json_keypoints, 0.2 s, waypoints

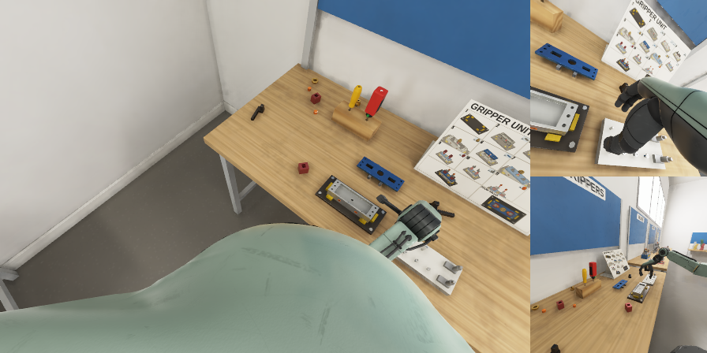R 485 -349 88, -1 0 -100, 72 -70 0, 71, tips 20 11 149, 31 101 150, 8 101 150, -13 48 79. Base. Camera 95 16 887, 49 12 -86, 24 -97 0
{"arm": {"points": [485.5, -349.1, 208.0, 452.4, -317.8, 88.1, 517.2, -381.0, 87.9], "thumb": [19.7, 11.2, 148.6], "index": [30.7, 100.5, 150.0], "middle": [8.2, 101.1, 150.2], "ring": [-13.4, 48.0, 79.2]}, "base": [0.0, 0.0, 0.000]}

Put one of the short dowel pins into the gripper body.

{"arm": {"points": [487.0, -348.7, 208.5, 452.5, -317.2, 88.8, 518.8, -380.5, 88.1], "thumb": [19.7, 6.2, 149.6], "index": [28.7, 108.5, 151.0], "middle": [7.2, 87.1, 145.2], "ring": [-13.5, 48.6, 78.9]}, "base": [-0.5, 0.0, 0.000]}
